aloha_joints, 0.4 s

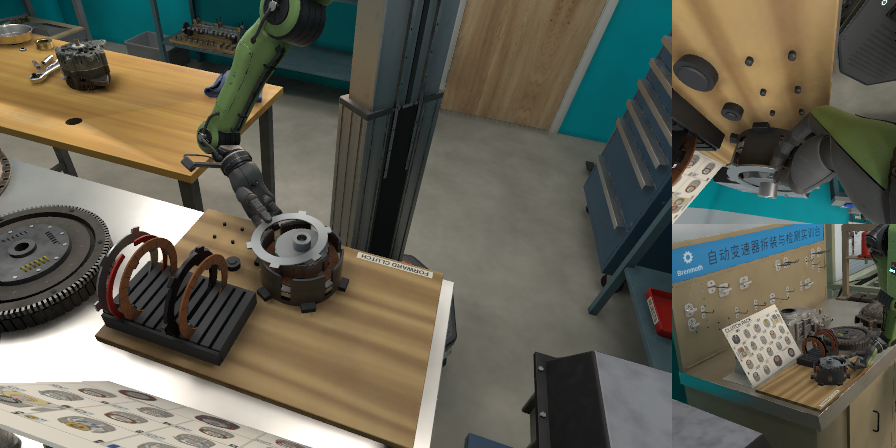R joints -33 28 20 79 -135, 63 -468 85, 98 -12 17, 19 28 -94, 0, tips 14 39 124, 25 50 124, 6 54 124, -10 43 55. Torso joints 922. Base. Camera 594 -754 617, -57 49 -66, 60 80 7
[-0.580, 0.487, 0.343, 1.375, -2.360, 0.00, 0.014, 0.039, 0.124, 0.025, 0.050, 0.124, 0.006, 0.054, 0.124, -0.010, 0.043, 0.055, 0.922, 0.000, 0.000, 0.000]

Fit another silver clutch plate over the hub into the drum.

[-0.651, 0.506, 0.368, 1.408, -2.358, 0.09, 0.014, 0.033, 0.124, 0.026, 0.057, 0.124, 0.006, 0.060, 0.125, -0.010, 0.042, 0.057, 0.920, 0.000, 0.000, 0.000]
